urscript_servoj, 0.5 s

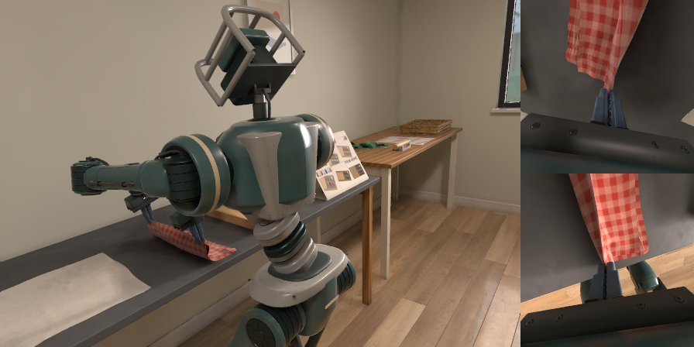R joints 88 -8 -101 101 -90 93 110, 272 66 884, 0 -24 -97, 0 -97 24, 2. L joints 88 22 -101 71 -86 62 50, 586 68 884, 16 -24 -96, -1 97 -24, 2. Torso joints 382. Base. Camera -569 630 1336, 68 -69 -25, -73 -68 -8
servoj([1.5339, -0.1386, -1.7701, 1.7706, -1.5629, 1.6200, 1.9152]) # right
rq_move(250) # right
servoj([1.5333, 0.3819, -1.7571, 1.2371, -1.4952, 1.0812, 0.8657]) # left
rq_move(250) # left
set_torso([0.382])
set_base([0.000, 0.000, 0.0000])

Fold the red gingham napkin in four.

servoj([1.4451, -0.3634, -1.8751, 1.4486, -1.5634, 1.6579, 1.8348]) # right
rq_move(255) # right
servoj([1.4056, 0.5120, -1.7121, 1.2351, -1.4441, 0.9544, 0.6936]) # left
rq_move(247) # left
set_base([0.000, 0.000, 0.0001])
